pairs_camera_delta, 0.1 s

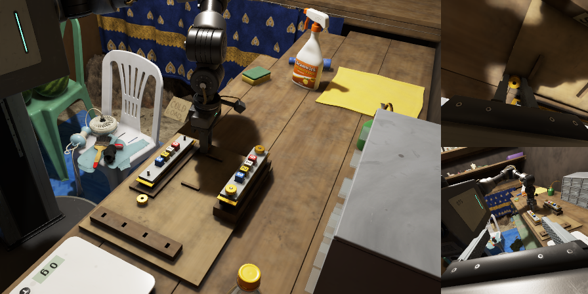R -513 -36 534, 60 -30 74, 78 43 -46, 110. L -40 -5 1026, -4 79 61, -31 57 -76, 24. Camera 655, 5 -79 -61

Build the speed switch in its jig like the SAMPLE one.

R: position x=+0 y=+0 z=+0 | L: position x=+0 y=-4 z=-3 rotation rx=+0.0 ry=-0.4 rz=-0.3 grip=-23
